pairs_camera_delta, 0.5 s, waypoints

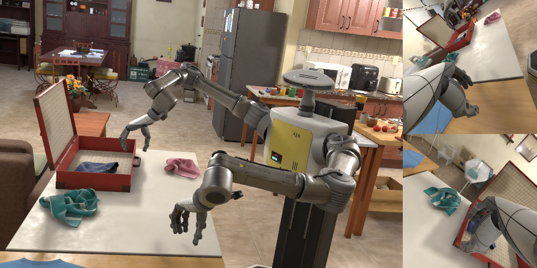R -271 58 1579, -11 95 28, -99 -8 -14, 60, tips 12 13 134, 25 89 135, 7 89 135, -12 89 131. L -34 295 1132, -11 95 29, 59 30 -75, 52, tips 13 -17 134, 25 -85 136, 6 -85 135, -12 -85 131. Base. Camera 762, 11 -95 -29

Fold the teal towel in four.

R: position x=+9 y=+4 z=-10 rotation rx=+0.3 ry=-1.7 rz=-0.6 thumb thumb_x=+1 thumb_y=+0 thumb_z=+0 index index_x=+0 index_y=+0 index_z=+0 middle middle_x=+0 middle_y=+0 middle_z=+0 ring ring_x=+0 ring_y=+0 ring_z=+0 | L: position x=+0 y=+0 z=+0 grip=-1 thumb thumb_x=-1 thumb_y=+0 thumb_z=+0 index index_x=+0 index_y=+0 index_z=+0 middle middle_x=+0 middle_y=+0 middle_z=+0 ring ring_x=+0 ring_y=+0 ring_z=+0 | base forward=+9 left=+4 turn_left=-1.4
